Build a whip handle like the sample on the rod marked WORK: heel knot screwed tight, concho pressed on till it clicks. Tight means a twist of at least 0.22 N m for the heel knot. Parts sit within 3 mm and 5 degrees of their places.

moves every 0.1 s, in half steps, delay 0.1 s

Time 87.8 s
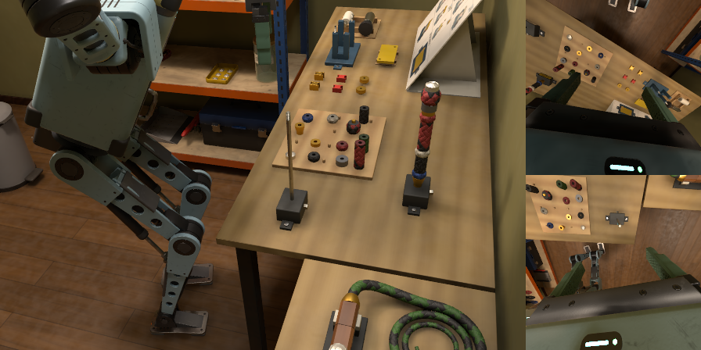C538 R496596461501600500497500400110e426557430 L510597552500600500503500600110e491561623

hold
B500499499
B499495496
B498489492
B497484488
B496479484
B494474481
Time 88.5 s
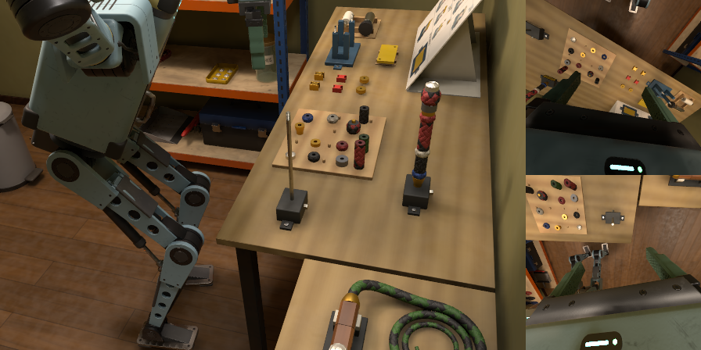C538 R492595453501600500494500400110e420557423 L509597544500600500506500600110e491561614

B494471479
B493468476
B493466474
B492464473
B492464473
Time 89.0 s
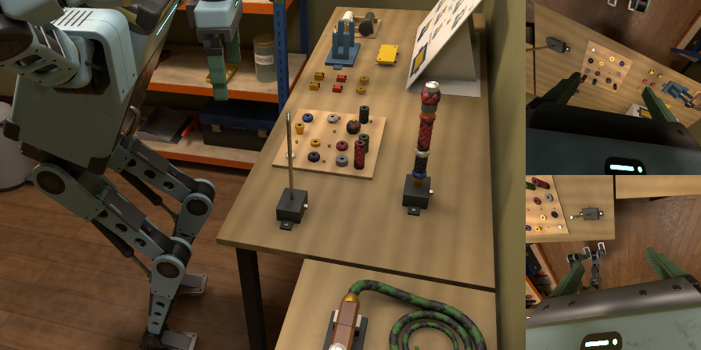C538 R478596429501600500485500401110e402557405 L503597517500600500514500599110e491561588

B492464473
B492465474
B493466475
B494469476
B494472478
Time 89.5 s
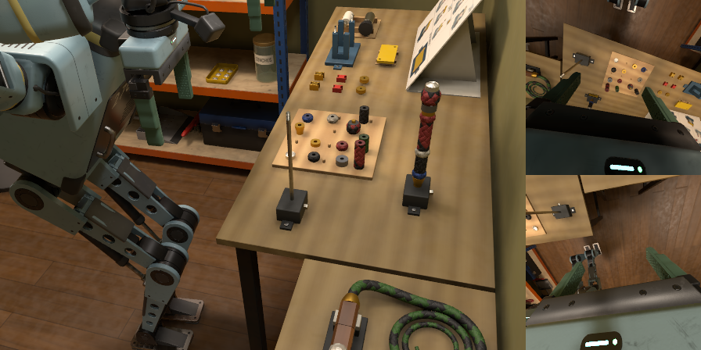C538 R459596403501600500476500403110e382557387 L492597489500600501524499597110e489561561

B495476482
B496480486
B497485489
B498490492
hold
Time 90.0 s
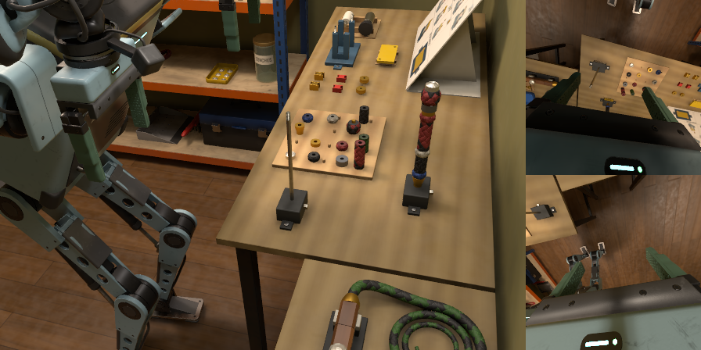C538 R447596389501600500470500405110e371557378 L485597472500600501530499595110e486561547

hold
hold
hold
hold
L504518515502480506460
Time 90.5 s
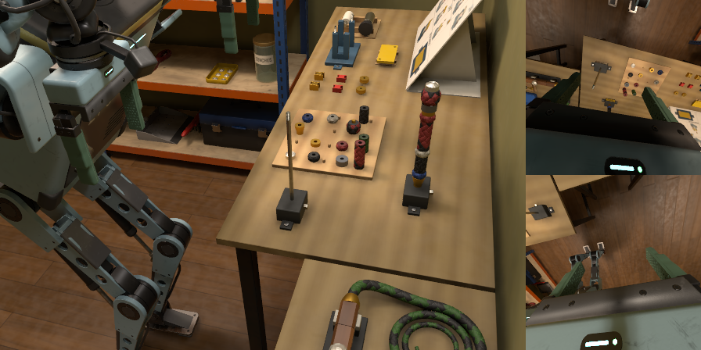C538 R447596389501600500470500405110e371557378 L485597472500600500530500595110e486561547

L514536535502458512460
L521552550500442518460
L524562558498430523460e528530578
L524566561496424524460e524532589
L524562558495424522473e519536596
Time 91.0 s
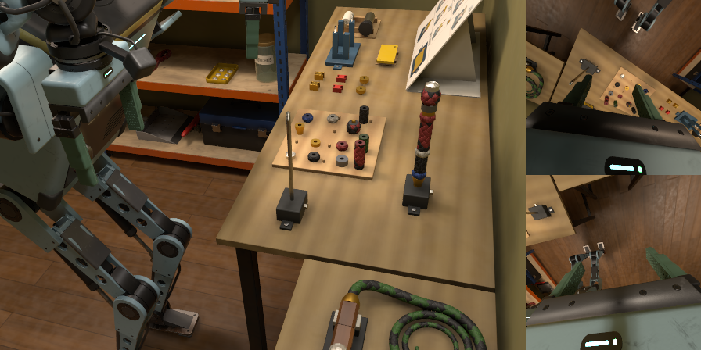C538 R447596388501600500470500405110e371557378 L490609483486599497482501598059e492568564

L526564557492424522500e513540601
L527564555488426520500e504542606
L530564556484424518500e495548613
L530564556481424515500e483546612
L532562554480426511500e472544611
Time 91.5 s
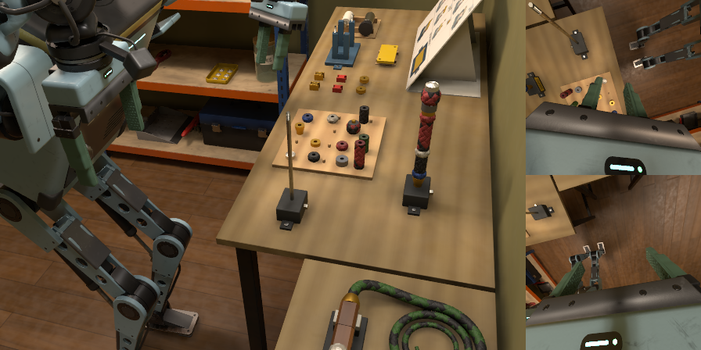C538 R447596388501600500470500405110e371557378 L496625497477594475427500568039e494577586

L534562555479426509500e462544609
L539564556478424508500e454546605
L539564556477426503500e450544590
L539568556477426501500
L539574554477430498500
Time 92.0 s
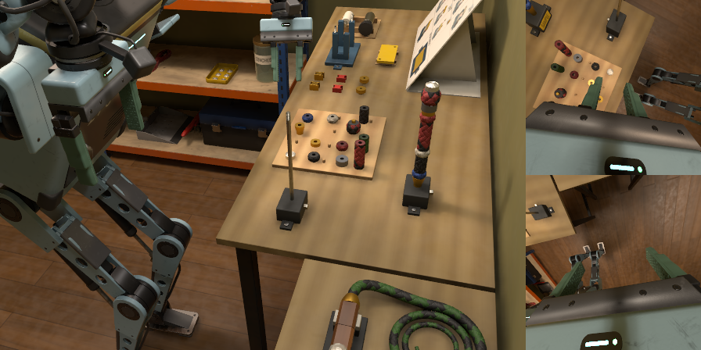C538 R447595388501600500470500405110e371557378 L507645514502584445400501497039e480592619

L530584543483446496500
L523592531489462496500
L513576515496480498500
L505552506
L501526502e506502495
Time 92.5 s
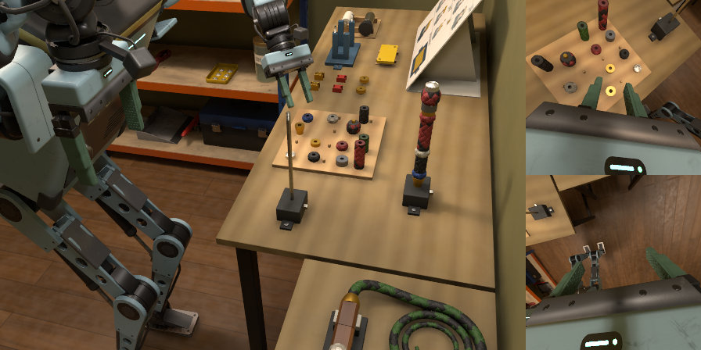C538 R447596388501600500470500405110e371557378 L512666522525577441408500460039e476603625

hold
L502500499
L500502500500500500500
hold
hold
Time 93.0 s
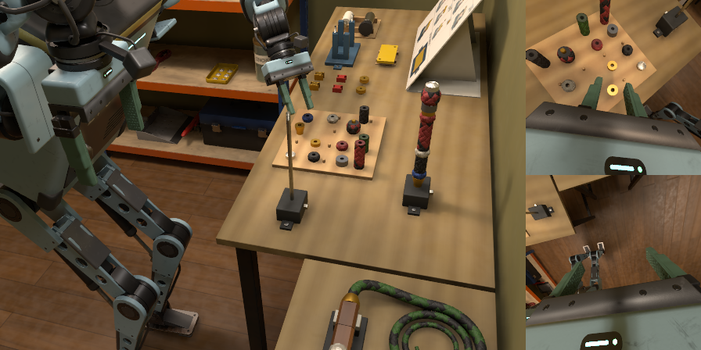C538 R447596388501600500470500405110e371557378 L512668522526577441408500460039e476602625

hold
L497524497
L496548495
L495552497
L497542500
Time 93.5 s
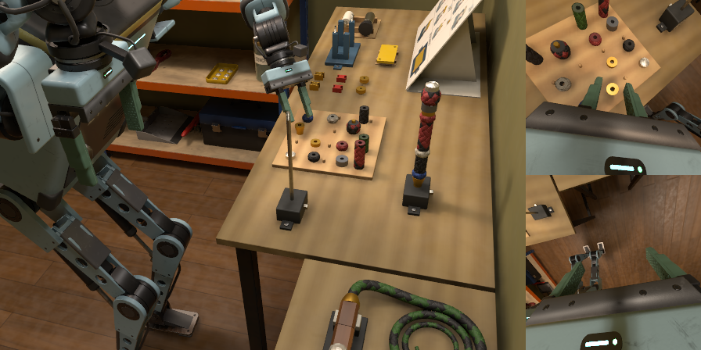C538 R447596388501600500470500405110e371557378 L511676521525577441408500460039e478606623

L499522498
L499506498
hold
hold
L501500502500500500461
hold
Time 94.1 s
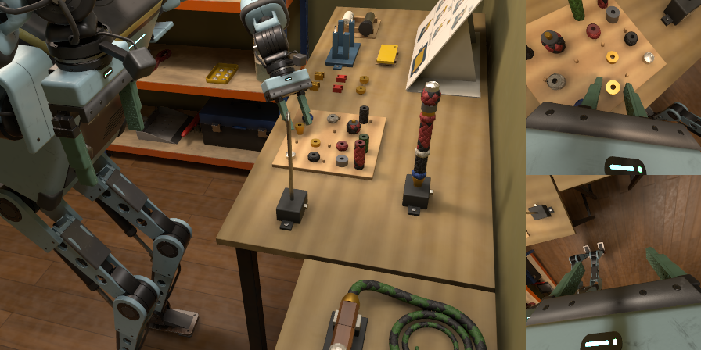C538 R447596388501600500470500405110e371557378 L511679521526577441408500460039e479607623

L500500500
hold
hold
hold
L500472500
L499444496e494474505
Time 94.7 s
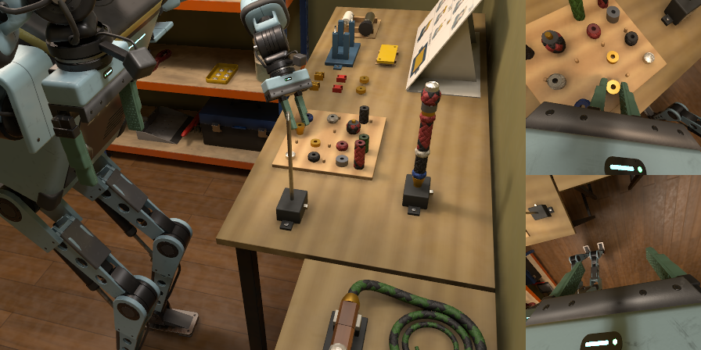C538 R447596388501600500470500405110e371557378 L511678522525577441408500460023e478606623

L494426474e508462491
L489420449e524462473
L487420433e534462459
L486424429e538458445
L484426427e537456441
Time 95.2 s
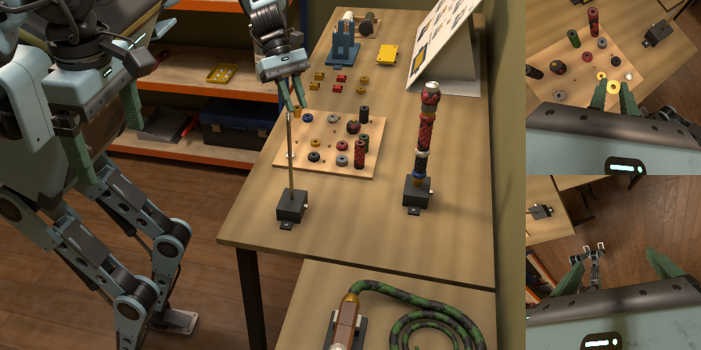C538 R447596388501600500470500405110e371557378 L509658510526577441408500460023e484596615

L484422427e532448438
L486424429
L484424427
L484424427497500500500
L486424429e511448431
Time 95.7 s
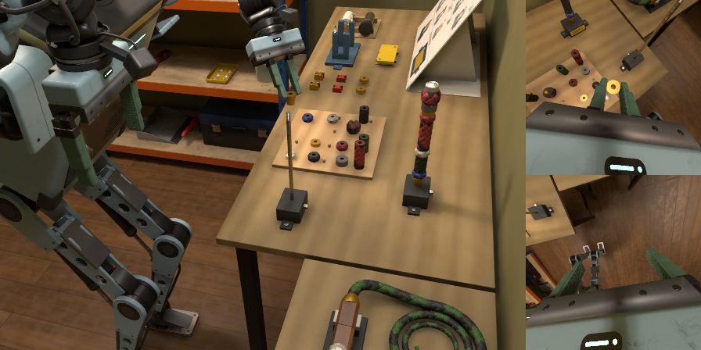C538 R447596388501600500470500405110e371557378 L505637491526577442408500460023e491583598

L486424429e505444431
L484424427
L483436423
L484448420500500500500
L485470432
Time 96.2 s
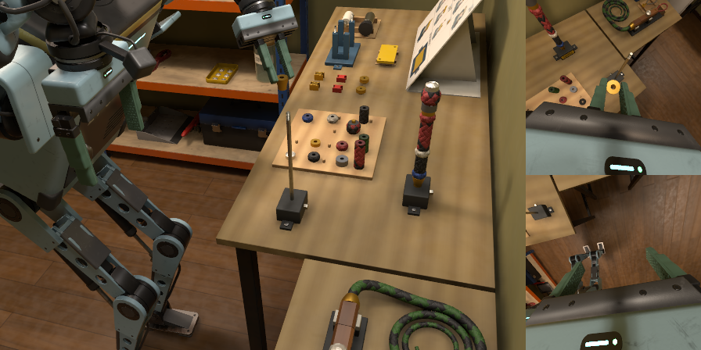C538 R447596388501600500470500405110e371557378 L501618470526577441408500460023e493570577

L489490449e498484447
L496504473
L500510487
L502512496
L502508499
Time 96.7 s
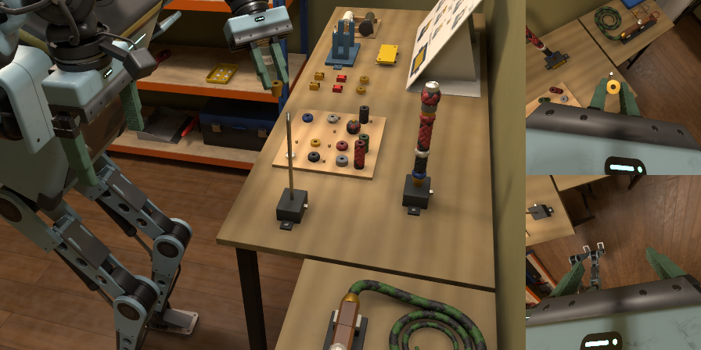C538 R447596388501600500470500405110e371557378 L499617461526577441408500460023e493569570

L500506500
L499504498
hold
L502502499
hold
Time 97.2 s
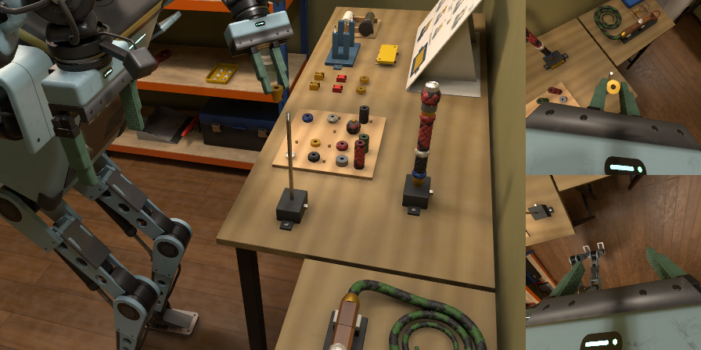C538 R447596388501600500470500405110e371557378 L499618460526576441408500460023e493569569

L500500500
hold
hold
L507502486
L515502475
L517504470
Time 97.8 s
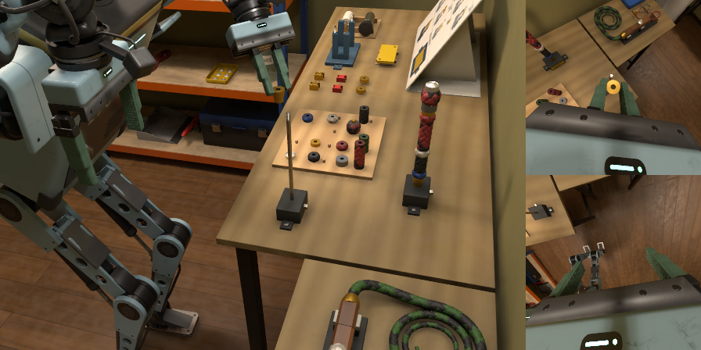C538 R447596388501600500470500405110e371557378 L501619458526577441408500460023e494570567

L517504473
L512502480
L507500489
L502504496
L502508499
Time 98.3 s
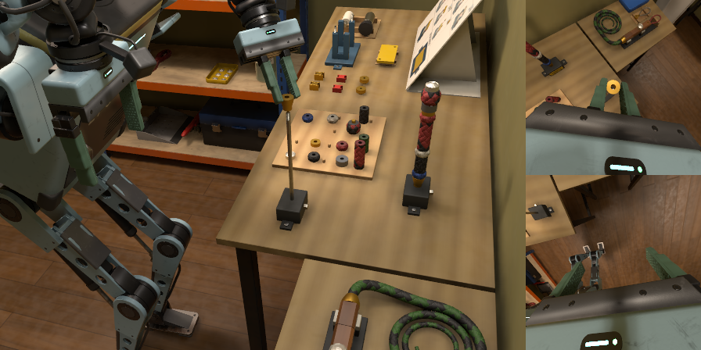C538 R447596388501600500470500405110e371557378 L504620453526576441408500460023e494571562

L500512500
L500514500
L500510500
hold
hold
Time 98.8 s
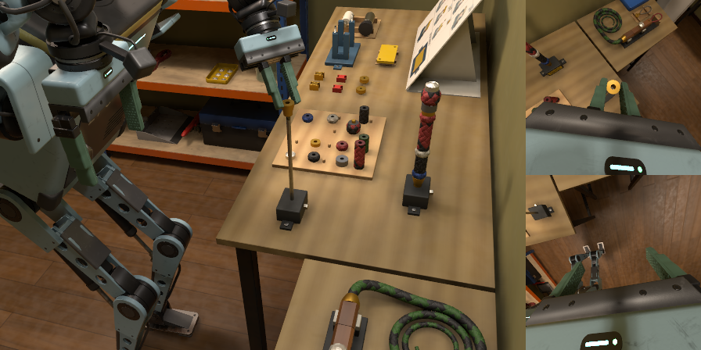C538 R447596388501600500470500405110e371557378 L504622453526576441408500460023e495573562

hold
L500524500
L500552500e507516496
L502578499e512528493
L502602499e517542489
L502602499e517550486
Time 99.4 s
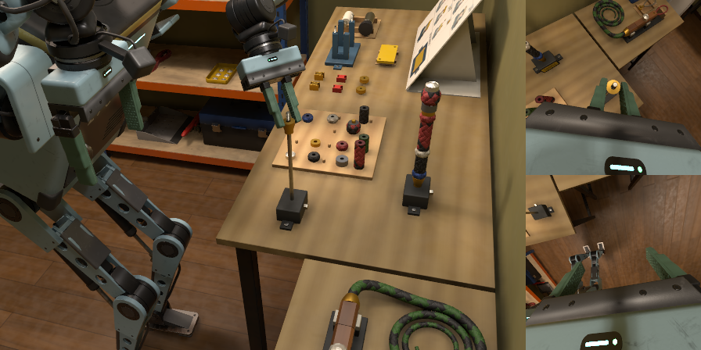C538 R447596388501600500470500405110e371557378 L504638453526577441408500460023e497579560

L500602500e517554486
L500600500e516560484
L500600500e514562486
L501594502
L502578499
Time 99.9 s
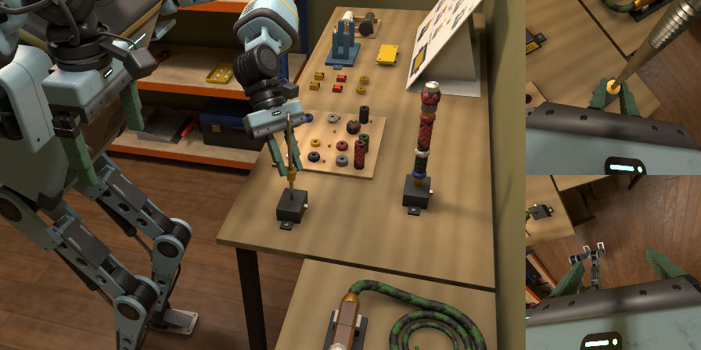C538 R447595388501600500470500405110e371557378 L504664453526577441408500460023e501595557

L500560500
L501536502
L501516502
hold
hold
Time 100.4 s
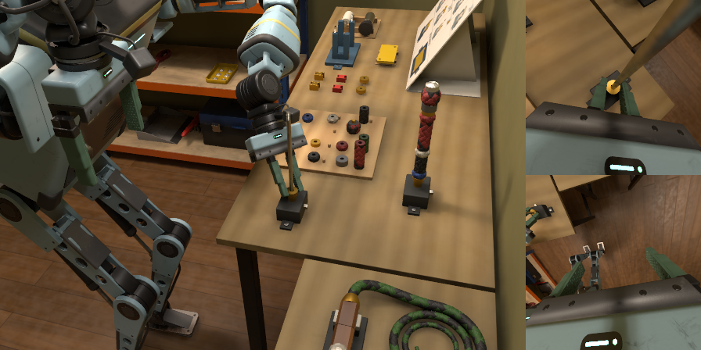C538 R447596388501600500470500405110e371557378 L503673453526576440408500460023e502602556

hold
L500502500501498502522
hold
hold
L500500500
L498488510e499484506
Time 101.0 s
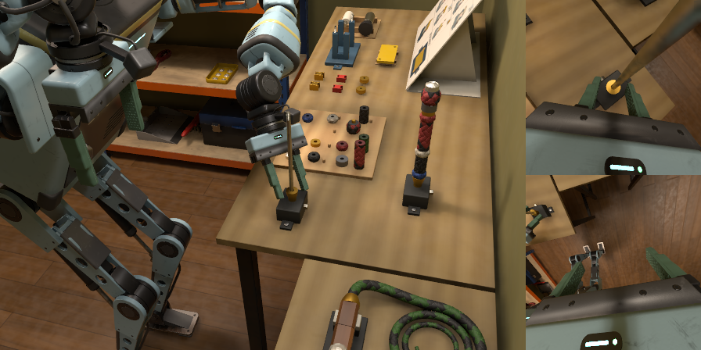C538 R447596388501600500470500405110e371557378 L504674453526577441409500460045e502602556

L490470526e499468524
L492462550
L501468577
L509484596e493482596
L517496603e487486601
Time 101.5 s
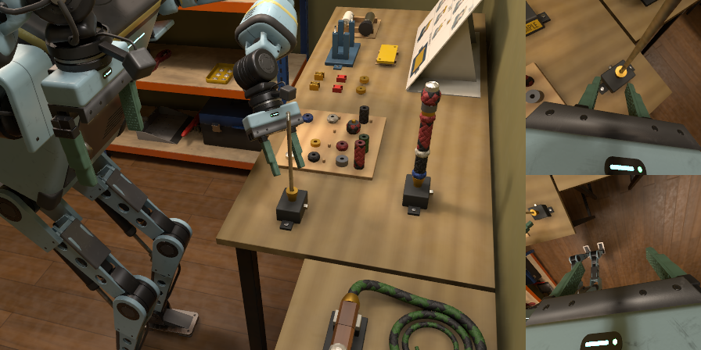C538 R447596388501600500470500405110e371557378 L503666469526577441409500459045e501596572

L521506602502502499500e482494601
L523508600e476498603
Re501496502 L521506602500500500500e466496600
L523508603e459496598
L523508603e451508597
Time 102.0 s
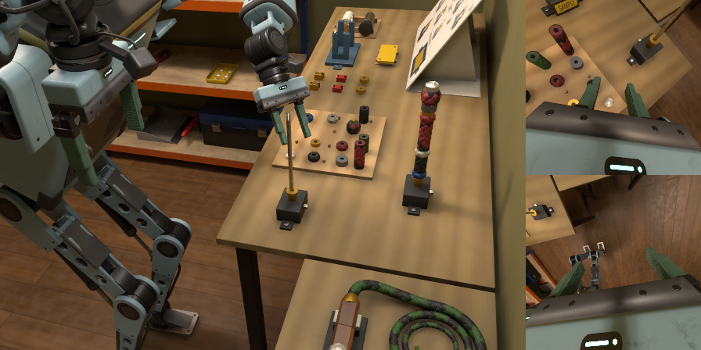C538 R447596388501600500470500405110e371557378 L509668497526576441408500460045e493595600

L523506600e445528600
L521508602e438536598
L523504603e429532590
L521512602
L522514596
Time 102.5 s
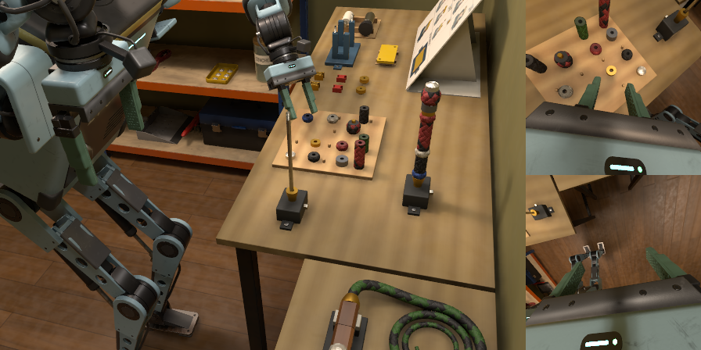C538 R447595388501600500470500405110e371557378 L515670524526576441408500460045e476602625

L517522574e446524547
L510532544e472524523
L504530517
L503516503
hold
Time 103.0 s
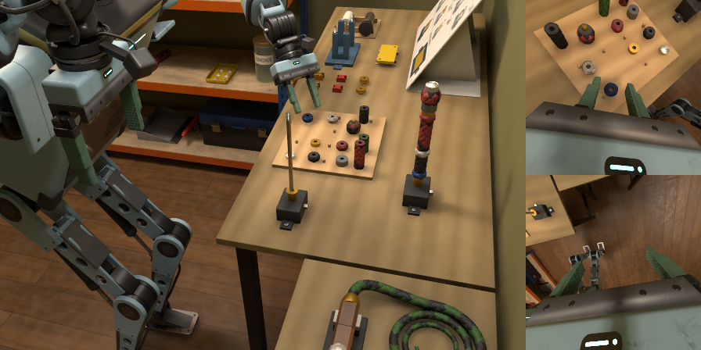C538 R447596388501600500470500405110e371557378 L517676535526576441408500460045e469607631

hold
hold
hold
L500512500
L500524500
L500528500
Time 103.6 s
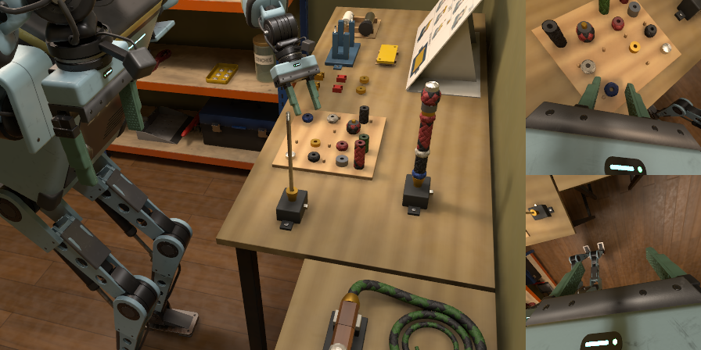C538 R447596388501600500470500405110e371557378 L517678535526576441408500460045e469607631

L500522500
L500512500
hold
hold
L499500498500500500460
L499500498500500500460
